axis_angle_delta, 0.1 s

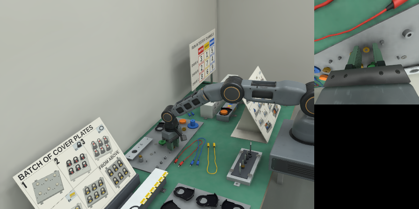R 669 103 28, 0 0 -100, 25 97 0, 31. Base. Camera 17 1154 878, 51 -74 -44, -85 -52 -11

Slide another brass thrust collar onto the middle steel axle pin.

gripper: 0.7
